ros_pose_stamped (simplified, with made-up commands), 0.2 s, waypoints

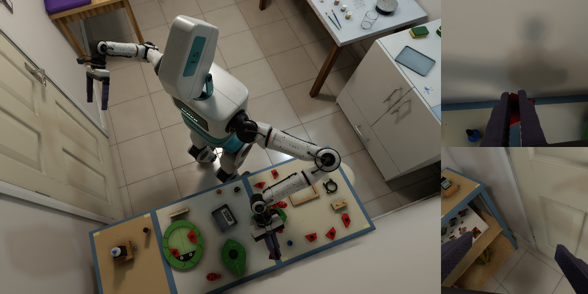R 368 -429 233, 68 34 -65, 12 -93 -36, 128. L 313 625 115, 30 70 -65, 92 -40 0, 13. Base. Camera 458 495 1339, -26 -28 -92, -67 74 -3
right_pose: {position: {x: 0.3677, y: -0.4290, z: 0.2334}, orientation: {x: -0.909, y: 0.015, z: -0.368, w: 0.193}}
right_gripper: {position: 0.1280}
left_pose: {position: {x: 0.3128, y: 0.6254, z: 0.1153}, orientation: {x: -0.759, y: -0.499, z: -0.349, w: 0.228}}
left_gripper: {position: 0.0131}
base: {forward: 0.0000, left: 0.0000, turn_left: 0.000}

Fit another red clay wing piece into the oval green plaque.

right_pose: {position: {x: 0.3678, y: -0.4290, z: 0.2334}, orientation: {x: -0.909, y: 0.015, z: -0.368, w: 0.193}}
left_pose: {position: {x: 0.3535, y: 0.5908, z: 0.1153}, orientation: {x: -0.792, y: -0.445, z: -0.364, w: 0.203}}
left_gripper: {position: 0.0003}
base: {forward: -0.0001, left: 0.0000, turn_left: 0.000}
